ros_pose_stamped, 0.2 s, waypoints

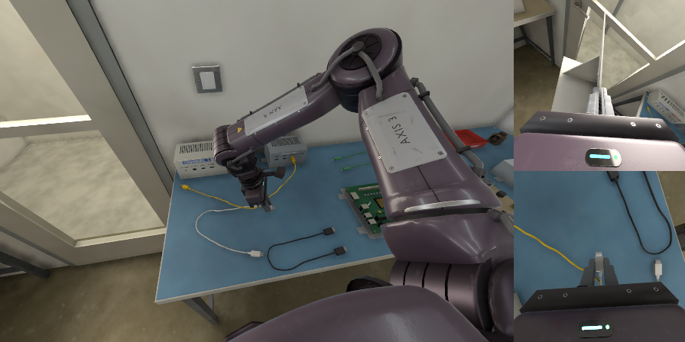R 440 -216 60, -20 -31 -93, -87 49 2, 15. L 438 571 378, 77 -3 -63, 25 -91 34, 3. Base. Head -25 46. Camera 128 -31 599, 63 -29 -72, -42 -91 0
right_pose: {position: {x: 0.4403, y: -0.2164, z: 0.0600}, orientation: {x: 0.497, y: -0.848, z: 0.084, w: 0.166}}
right_gripper: {position: 0.0147}
left_pose: {position: {x: 0.4376, y: 0.5707, z: 0.3785}, orientation: {x: 0.883, y: 0.188, z: 0.416, w: 0.104}}
left_gripper: {position: 0.0027}
base: {forward: 0.0000, left: 0.0000, turn_left: 0.000}
head: {pan: -0.435, tilt: 0.802}

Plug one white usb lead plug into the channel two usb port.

right_pose: {position: {x: 0.4548, y: -0.2127, z: 0.0741}, orientation: {x: 0.604, y: -0.781, z: 0.092, w: 0.128}}
right_gripper: {position: 0.0000}
left_pose: {position: {x: 0.4374, y: 0.5703, z: 0.3792}, orientation: {x: 0.883, y: 0.189, z: 0.417, w: 0.105}}
left_gripper: {position: 0.0002}
